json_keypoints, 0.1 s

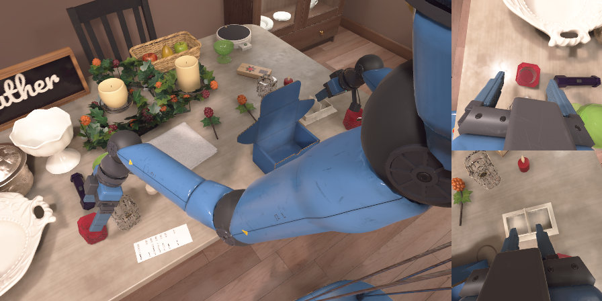R 665 -212 101, 58 6 -82, 7 -100 -3, 36. L 507 595 105, -3 59 -81, 100 5 0, 84. Base. Camera -10 424 787, 62 -24 -74, -39 -92 -3
{"right": {"points": [595.8, -220.0, 198.4, 663.0, -184.6, 101.5, 666.7, -239.9, 99.7]}, "left": {"points": [510.6, 524.7, 201.9, 558.5, 598.1, 104.8, 454.6, 592.9, 105.3]}, "base": [0.0, 0.0, 0.000]}

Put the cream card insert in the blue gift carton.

{"right": {"points": [597.8, -219.2, 197.0, 663.5, -183.4, 99.2, 670.1, -238.5, 99.2]}, "left": {"points": [509.7, 523.4, 202.6, 558.2, 597.0, 106.0, 454.3, 592.5, 106.4]}, "base": [0.1, 0.1, 0.000]}
